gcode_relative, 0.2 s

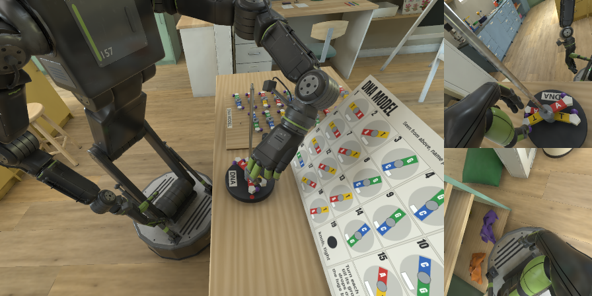R 121 -144 545, 10 87 -48, 43 -47 -77, 96, tips 15 -12 123, 21 106 124, 4 106 125, -13 107 122, -28 104 102. L 517 -29 895, -7 2 -100, 32 95 0, 29, tips 15 -25 124, 24 -69 125, 7 -69 125, -10 -40 62, -22 -40 55. Base. Camera 620 -332 1307, -41 57 -71, 85 52 -8

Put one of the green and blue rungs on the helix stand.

T2 G91 G1 X13.4 Y4.9 Z14.4 A0.1 B0.1 C7.4 S28.7
T2 M100 (ring) 0.0 0.3 1.0
T2 M100 (little) -0.2 0.1 1.1
